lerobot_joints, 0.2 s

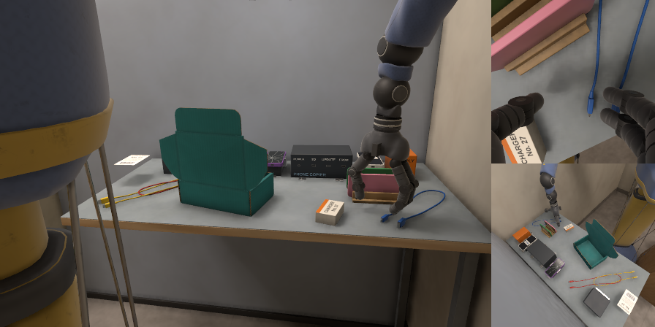R joints 70 120 -118 111 -42 -5 -126, 124 -805 47, 3 2 -100, -93 -38 -3, 74, tips 0 -49 176, 15 47 178, -15 47 178. Torso joints 847. Base. Camera -478 -249 400, 90 -31 -31, -34 -94 -5
{"j1.pos": 70.0, "j2.pos": 119.5, "j3.pos": -118.5, "j4.pos": 111.3, "j5.pos": -42.2, "j6.pos": -4.7, "j7.pos": -125.6, "grip.pos": 49, "thumb_x.pos": 0.0, "thumb_y.pos": -49.3, "thumb_z.pos": 176.4, "index_x.pos": 15.2, "index_y.pos": 47.4, "index_z.pos": 177.8, "middle_x.pos": -15.2, "middle_y.pos": 47.4, "middle_z.pos": 177.8, "t1.pos": 846.5, "forward.pos": 0.0, "left.pos": 0.0, "turn_left.pos": 0.0}

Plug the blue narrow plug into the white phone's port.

{"j1.pos": 70.2, "j2.pos": 118.8, "j3.pos": -119.9, "j4.pos": 110.8, "j5.pos": -40.7, "j6.pos": -5.1, "j7.pos": -125.7, "grip.pos": 49, "thumb_x.pos": 0.0, "thumb_y.pos": -50.0, "thumb_z.pos": 176.5, "index_x.pos": 15.2, "index_y.pos": 47.3, "index_z.pos": 177.9, "middle_x.pos": -15.2, "middle_y.pos": 47.3, "middle_z.pos": 177.9, "t1.pos": 846.6, "forward.pos": 0.0, "left.pos": 0.0, "turn_left.pos": 0.0}
